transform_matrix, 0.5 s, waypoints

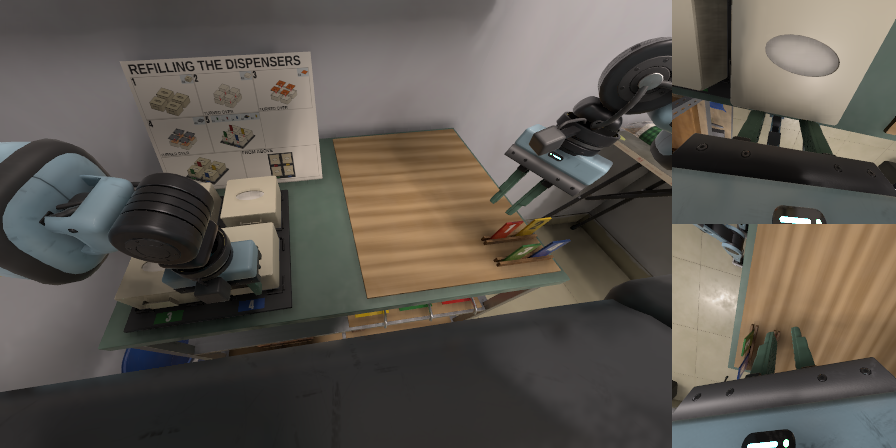R 410 -359 986, -5 19 -98, 88 48 5, 22. L 338 139 913, 0 0 -100, 2 -100 0, 46. Base. Head -8 55. Camera 184 -10 1303, 57 -8 -82, -14 -99 0
right matrix: -0.480 0.876 -0.045 0.410 0.856 0.479 0.194 -0.359 0.192 0.055 -0.980 0.986; gripper: 0.022
left matrix: 1.000 0.020 -0.005 0.338 0.020 -1.000 -0.001 0.139 -0.005 0.001 -1.000 0.913; gripper: 0.046
base: 0.000 0.000 0.000
head: -0.138 0.958

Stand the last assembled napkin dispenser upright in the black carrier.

right matrix: -0.009 1.000 0.003 0.400 0.941 0.008 0.338 -0.484 0.338 0.006 -0.941 0.957
left matrix: 1.000 0.018 -0.002 0.338 0.018 -1.000 0.000 0.138 -0.002 0.000 -1.000 0.913; gripper: 0.030
